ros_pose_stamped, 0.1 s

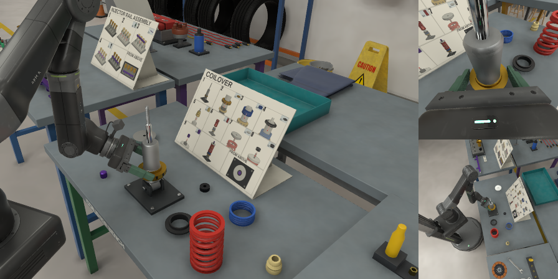R 473 -187 102, 29 -82 -50, -94 -34 0, 84. Base. Camera -267 -629 724, 80 29 -52, 35 -94 2
pose: {position: {x: 0.4734, y: -0.1867, z: 0.1019}, orientation: {x: 0.709, y: -0.496, z: 0.410, w: 0.288}}
gripper: {position: 0.0842}
base: {forward: 0.0000, left: 0.0000, turn_left: 0.000}

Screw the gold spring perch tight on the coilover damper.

pose: {position: {x: 0.4734, y: -0.1858, z: 0.1024}, orientation: {x: 0.625, y: -0.598, z: 0.361, w: 0.348}}
gripper: {position: 0.0700}
base: {forward: 0.0000, left: -0.0001, turn_left: 0.000}
